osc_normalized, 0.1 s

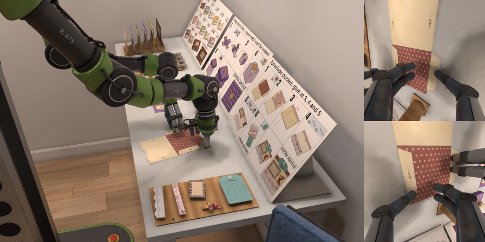R 517 59 808, -9 46 -89, -17 87 46, 33, tips 0 -24 144, 12 26 146, -12 26 146. L 449 147 809, 9 -45 -89, -17 87 -46, 38, tips 0 29 146, 12 -26 147, -12 -26 147. Base. Camera 257 -944 1609, 16 80 -57, 98 -22 -3

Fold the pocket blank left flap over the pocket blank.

[0.000, 0.000, 0.000, 0.000, 0.000, 0.000, 0.30, 0.000, 0.000, 0.000, 0.000, 0.000, 0.000, 0.000, 0.000, 0.000, 0.002, -0.001, 0.007, 0.000, 0.000, 0.000, 0.38, 0.000, 0.000, 0.000, 0.000, 0.000, 0.000, 0.000, 0.000, 0.000, 0.000, 0.000, 0.000]
